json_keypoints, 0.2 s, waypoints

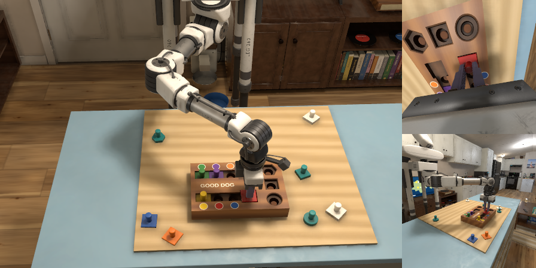R 825 88 81, 0 0 -100, 100 1 0, 17. Base. Camera 1606 -74 1093, -71 2 -71, 3 100 0
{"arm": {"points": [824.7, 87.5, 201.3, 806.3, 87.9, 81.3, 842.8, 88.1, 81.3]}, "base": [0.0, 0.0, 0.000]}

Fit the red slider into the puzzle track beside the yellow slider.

{"arm": {"points": [824.7, 88.5, 195.3, 811.2, 88.9, 75.3, 838.0, 89.1, 75.3]}, "base": [0.0, 0.1, 0.000]}
